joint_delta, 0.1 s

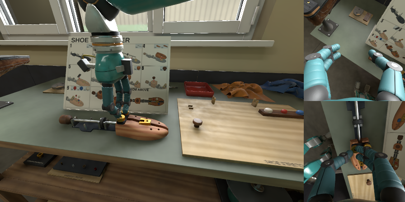R joints 100 25 -83 82 -93 80 -84, 475 43 84, 3 -1 -100, 95 -31 3, 5, tips 0 -12 145, 12 10 146, -12 11 146. L joints 60 87 -31 126 -117 84 -21, 507 349 259, 60 16 -79, 26 -97 0, 69, tips 0 44 145, 12 -43 147, -12 -43 147. Torso joints 458. Base. Head -7 28. Camera 197 -11 253, 88 -11 -46, -12 -99 0

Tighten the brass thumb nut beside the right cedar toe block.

R497510500512500486232500t500500500i500500500m500500500 L500500500500500500500501i500500500m500500500 E500500
